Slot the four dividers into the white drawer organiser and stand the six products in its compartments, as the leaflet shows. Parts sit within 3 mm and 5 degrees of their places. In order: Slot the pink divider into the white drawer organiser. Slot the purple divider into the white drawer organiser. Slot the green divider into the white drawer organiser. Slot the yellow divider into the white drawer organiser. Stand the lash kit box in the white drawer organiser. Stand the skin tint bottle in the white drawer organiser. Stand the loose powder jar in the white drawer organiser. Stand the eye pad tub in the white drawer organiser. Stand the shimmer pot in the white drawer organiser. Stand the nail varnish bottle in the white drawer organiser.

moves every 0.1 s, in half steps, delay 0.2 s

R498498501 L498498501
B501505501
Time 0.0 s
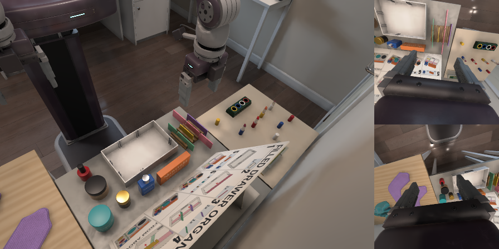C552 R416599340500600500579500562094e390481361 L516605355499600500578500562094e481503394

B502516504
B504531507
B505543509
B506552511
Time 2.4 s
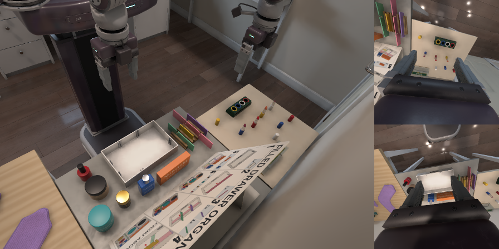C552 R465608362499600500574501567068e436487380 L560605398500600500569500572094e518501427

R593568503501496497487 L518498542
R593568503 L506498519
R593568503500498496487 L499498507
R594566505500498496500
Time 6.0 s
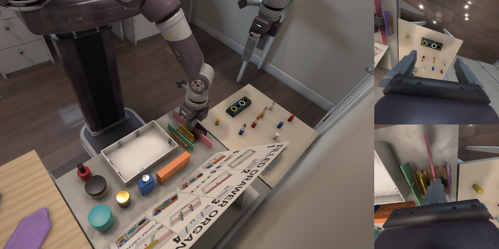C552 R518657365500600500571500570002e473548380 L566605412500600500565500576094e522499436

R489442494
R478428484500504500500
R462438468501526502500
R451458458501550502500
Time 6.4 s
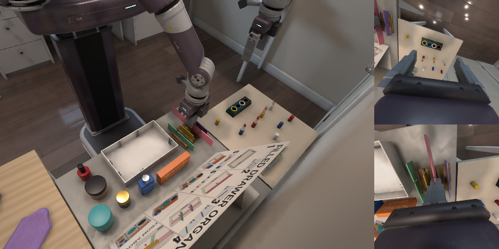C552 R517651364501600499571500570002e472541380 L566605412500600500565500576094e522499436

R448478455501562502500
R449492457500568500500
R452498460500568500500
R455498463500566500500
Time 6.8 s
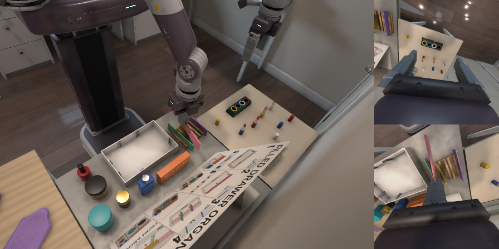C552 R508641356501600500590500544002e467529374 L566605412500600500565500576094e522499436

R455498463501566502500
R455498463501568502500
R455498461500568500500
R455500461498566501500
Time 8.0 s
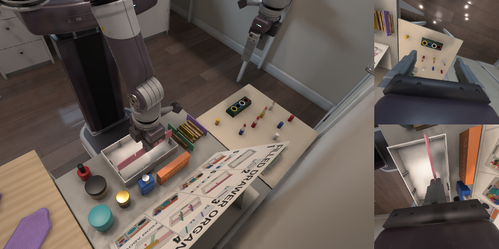C552 R483645334500600500567500426002e456528357 L566605412500600500565500576094e522499436

R498498501
hold
hold
hold
R498500501
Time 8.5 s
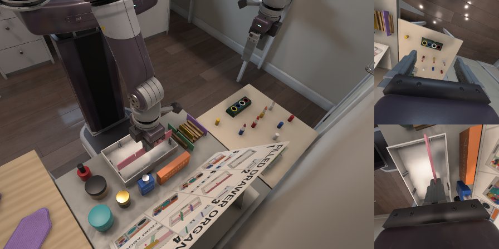C552 R483646334500600500567500426002e456528357 L566605412500600500565500576094e522499436

hold
R498498501
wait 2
R496508502
R494518501
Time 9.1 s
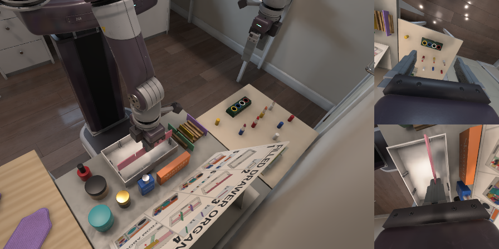C552 R484646334500600500567500426002e456528357 L566605412500600500565500576094e522499436

R496522500497500499500
R497524499
R498526501
R498526501500500500500
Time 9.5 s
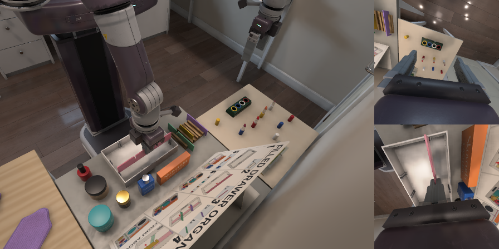C552 R483650334500600499567499426002e456531356 L566605412500600500565500576094e522499436

R498526501
R498524501
R498518501
R498512501
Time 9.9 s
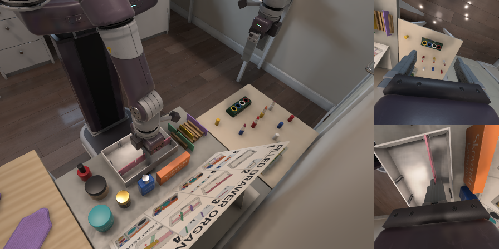C552 R483656334500600499567500426002e457536356 L566605412500600500565500576094e522499436

hold
R498502501
hold
hold
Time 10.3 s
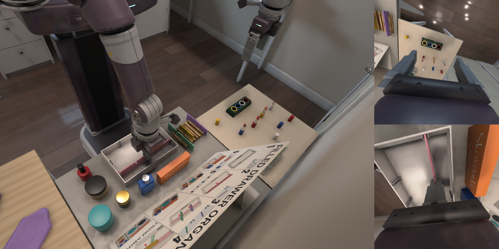C552 R483658334500600499567499426002e457539356 L566605412500600500565500576094e522499436

R498502501500500500512
hold
hold
hold
R496490502
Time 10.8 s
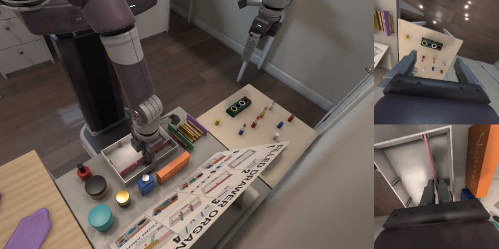C552 R483659334500600499567500426014e457539356 L566605412500600500565500576094e522499436

R496478502
R508464508500498500500
R521454519500494500500
R537458534500478500500
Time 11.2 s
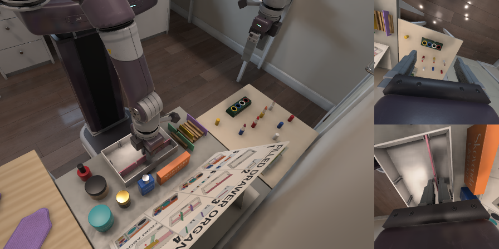C552 R483656334500600499567499426014e457537356 L566605412500600500565500576094e522499436

R550472546500454500500
R556486548500438500500
R552494545500434500500
R547496543502434499500
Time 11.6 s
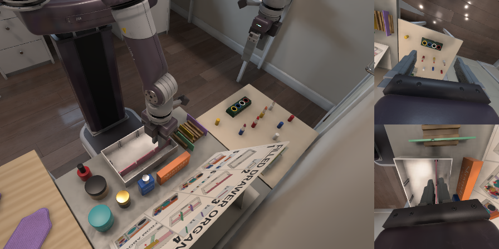C552 R493648342500600499583499445014e461531362 L566605412500600500565500576094e522499436

R544496540502434499500
R543496538500434500500
R543496538500436500500
R544496540502436499500
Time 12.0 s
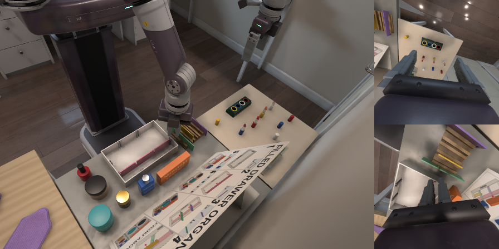C552 R504648351500600499600500493014e466533370 L566605412500600500565500576094e522499436

R546496541502436499500
R547496543499436498500
R550496546499438498500
R546496541502448499503
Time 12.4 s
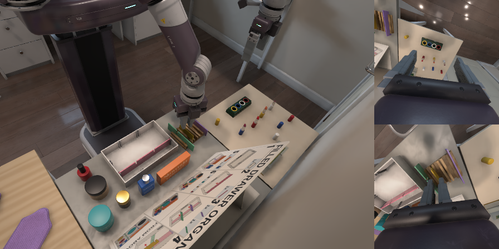C552 R514647360500600499591501541014e470537376 L566605412500600500565500576094e522499436

R534496529502464499500
R519498518499482498500
R503498507499494498500
hold
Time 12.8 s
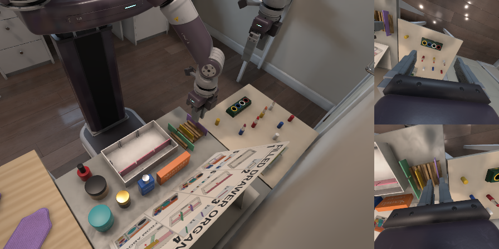C552 R523647368500600499572501569017e473542382 L566605412500600500565500576094e522499436

hold
hold
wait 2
R498508501
R500520500501500502500
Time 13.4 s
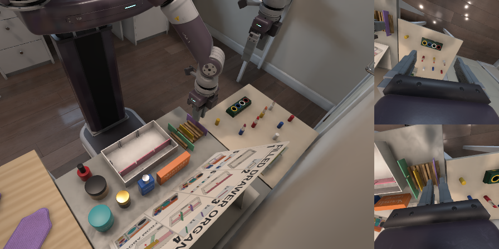C552 R524647369501600499571500570017e473542383 L566605412500600500565500576094e522499436

R500534500
R499544498
R497538499
R498526501
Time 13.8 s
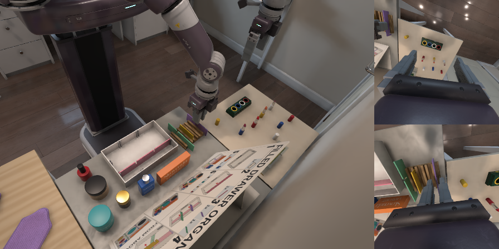C552 R524651369499600500571501570017e474548383 L566605412500600500565500576094e522499436

R498510501
R498502501499502498483
hold
R496498502
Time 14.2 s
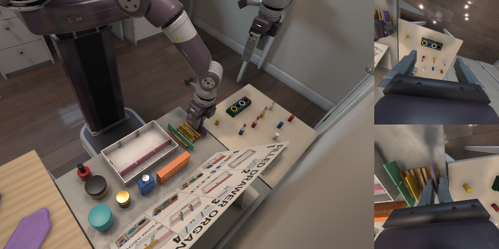C552 R524658368499600499571501570017e474554383 L566605412500600500565500576094e522499436

hold
hold
hold
R497482499
R495464498
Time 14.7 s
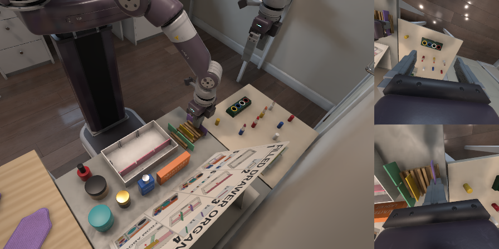C552 R524658369500600499572501570002e474554383 L566605412500600500565500576094e522499436

R478450490
R456446480
R425458463 L496498500
R397478449501502502500
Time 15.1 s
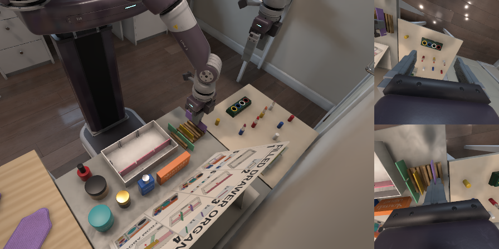C552 R522650367501600499572500570002e473546382 L566605412500600500565500576094e522499436

R385490441501504502500
R385496441501504502500
R389500446499504503500
R400500452
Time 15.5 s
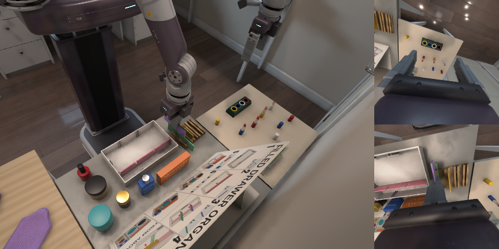C552 R500646356501600500573499568002e466531374 L566605412500600500565500576094e522499436

R426498465
R453498477
R476500489
R491500495500502500500
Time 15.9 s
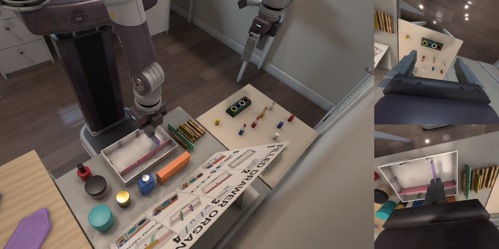C552 R482646347500600500574500567002e458525364 L566605412500600500565500576094e522499436

R497498499
R498498501500500500500
R498500501
R498508501e508508494 Le500502500
R498516501
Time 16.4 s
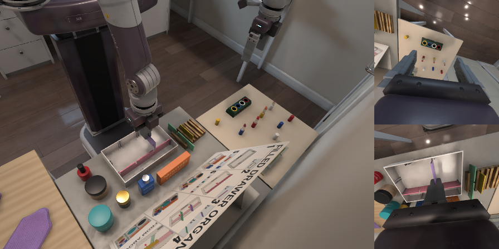C552 R480646346500600500574500567002e457524363 L566605412500600500565500576094e522499436

R498522501
R498526501
R496528502
R498528501
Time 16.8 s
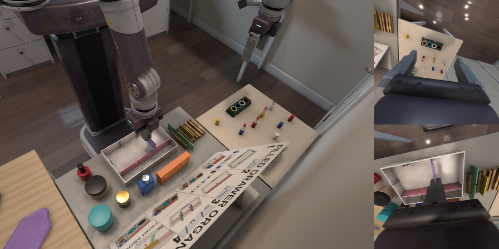C552 R480649346500600500574500567002e458527362 L566605412500600500565500576094e522499436

R498526501
R498522501
R496518502
R497512499
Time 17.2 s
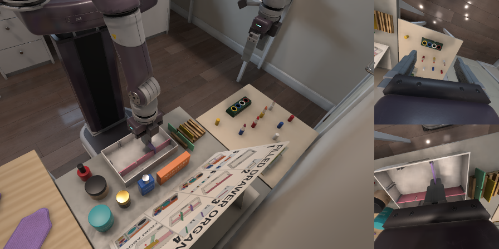C552 R480656346500600500574500567002e459533361 L566605412500600500565500576094e522499436

hold
R498502501
hold
hold
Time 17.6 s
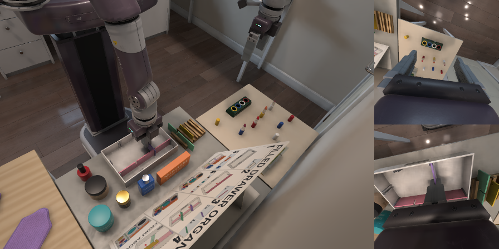C552 R480658346500600500574500567002e460536361 L566605412500600500565500576094e522499436

R498502501500500500512
hold
hold
hold
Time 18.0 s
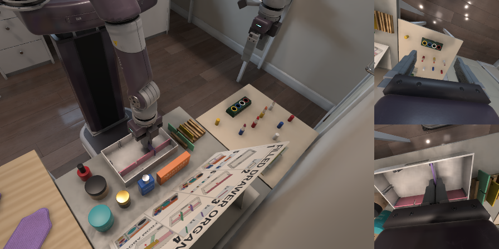C552 R480659346500600500574500567014e460536361 L566605412500600500565500576094e522500436

R497490499
R497478499
R506462504
R521448508
